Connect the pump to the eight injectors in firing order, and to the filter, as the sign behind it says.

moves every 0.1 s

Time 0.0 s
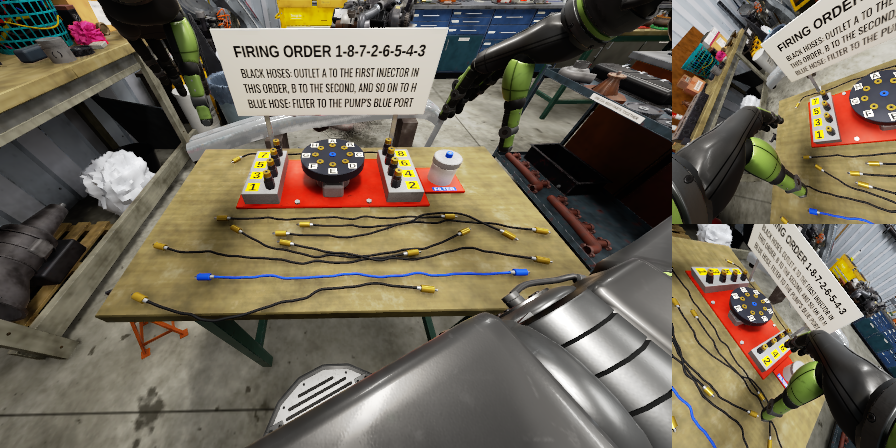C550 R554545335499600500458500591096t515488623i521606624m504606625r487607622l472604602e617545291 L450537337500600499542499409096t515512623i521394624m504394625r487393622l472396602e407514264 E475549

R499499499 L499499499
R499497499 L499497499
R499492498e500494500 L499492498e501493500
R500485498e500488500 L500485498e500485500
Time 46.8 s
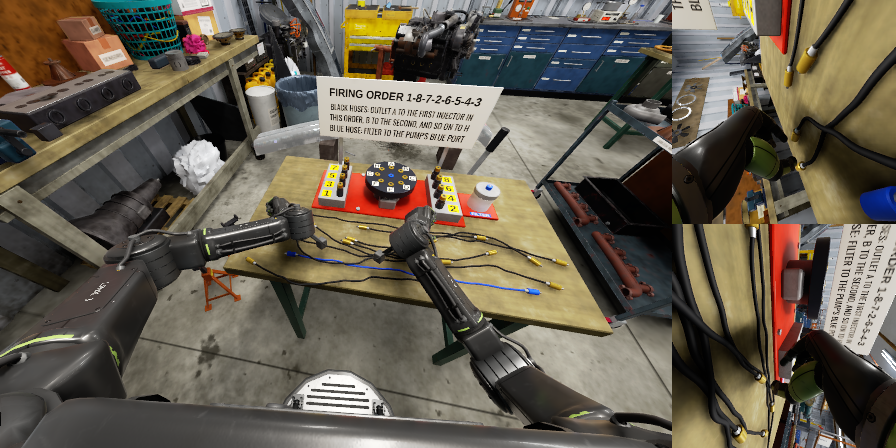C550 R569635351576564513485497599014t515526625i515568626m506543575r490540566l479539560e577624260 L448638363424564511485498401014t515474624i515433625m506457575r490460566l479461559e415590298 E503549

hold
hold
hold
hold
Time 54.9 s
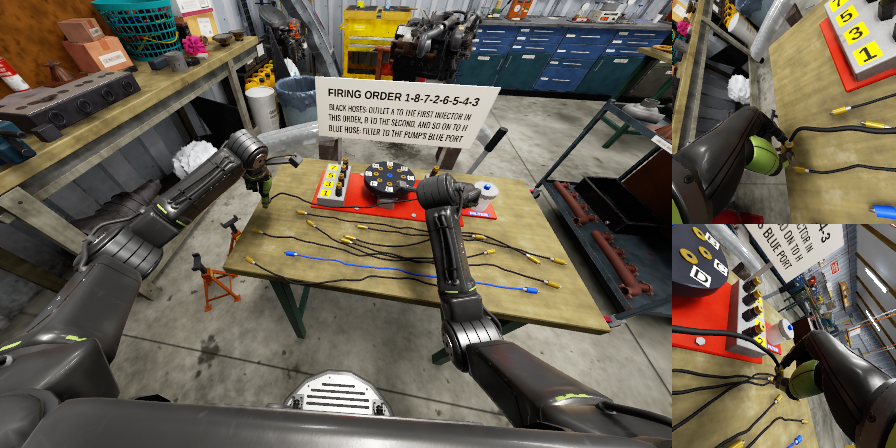C550 R582618354542591498558476578002t515535624i516558626m506545562r490543556l478542551e564619274 L447621369489597479518481404001t515464624i516441625m507455562r490457556l478458551e408585298 E503549

R500487514508502514500e503491512 L507488501498498482500
R499487516508502515500e510488514 L509487502498498482500
R500488517507501516500e514485515 L510488502498497482500e498500499
R499488518505501518500e515483516 L512488502499497482500
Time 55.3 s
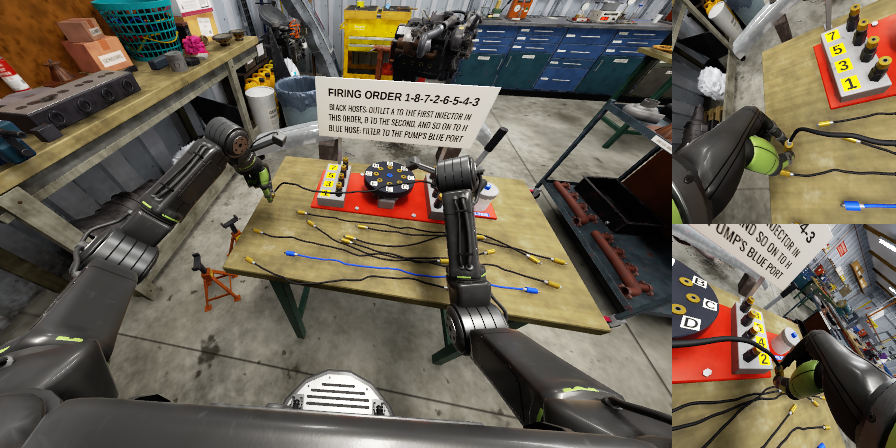C550 R582613362522597508565480573002t515535624i516558626m506545562r490543556l478542551e567614280 L451616370516596475515473405001t515464624i516441625m507455562r490457556l478458551e406585297 E503549

R498489518503500518500t502516495i502483494e516481517 L512489503499497484500
R497490518503500518500e516481515 L513490504500497485500
R496491519503499519500e516482513 L514491505501496487500
R496492520504498519500t504520493i504480492e510484512 L514491505502496488500
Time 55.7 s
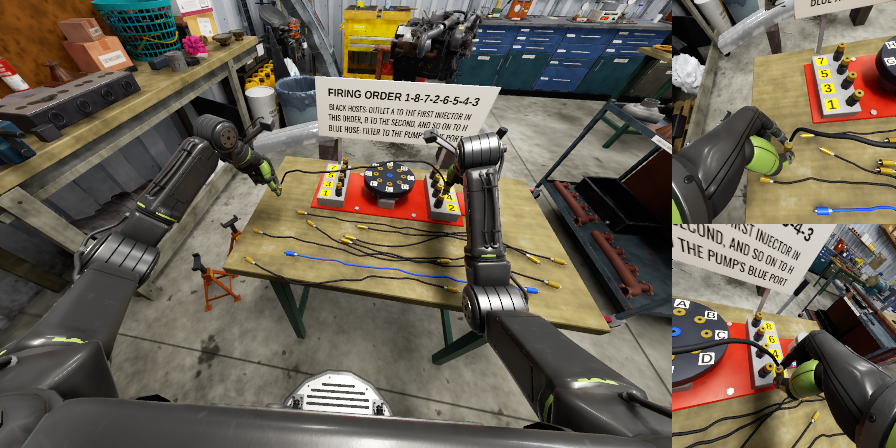C550 R579609372491599513569497573002t514534624i516558626m506545562r490543556l478542551e574606286 L458611373542588476513469406001t515464624i516441625m507455562r490457556l478458551e407587296 E503549

R496493520504498518500t504523491i504477490m500500501e504487510 L514492505504496489500
R494493521504498518500t504520492i503479491e505486509 L514492506505496489500
R492494522505498518500t505522492i501477490e502486510 L516493508505495490500
R490495525504499518500t506525490i502475488e497485512 L519493510505495491500
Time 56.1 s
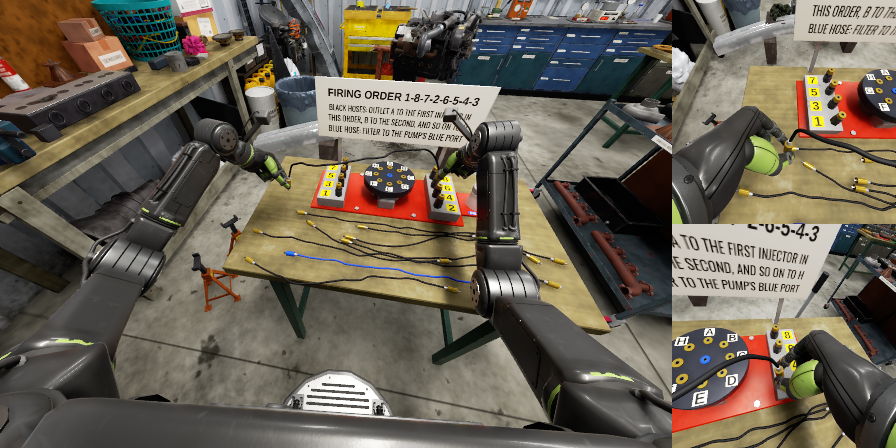C550 R575606382465592518566511575001t513535624i516557626m506545563r490543556l478542551e576601290 L465608376557581485514472405001t515464624i516441625m507455562r490457556l478458551e409590296 E503549

R484496530503500513500t507528488i505473487e496480516 L525493515504496493500
R476495534502500508500t507531486i506470485e496473519 L532494520503497495500
R468496533e490472519 L540494523502498497500
R461498529501500500500e480475518 L544496524501499498500t501486496i503515495
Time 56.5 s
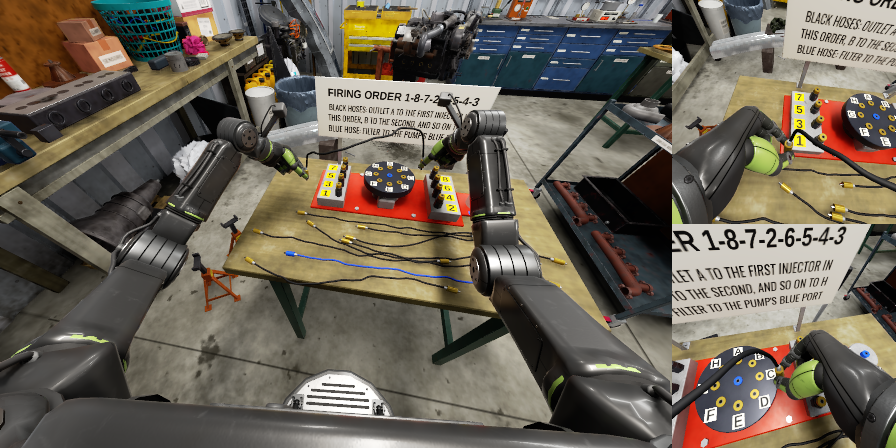C550 R564605396452585520563518575001t514535624i516557626m506545563r490543556l478542551e573590297 L479606385564577491517475405001t515464624i516441625m507455562r490457556l478458551e419589301 E503549

R457500523501500498500 L545499525t501483494i503518493
R456500519 L543501526t502480493i504521492
R461503519502501499500t506527489i505473488 L538504527502500500500t503478491i504523490
R468506520504501500500t505519493i503481492m500500499 L531507526504500500500t504475489i505526488
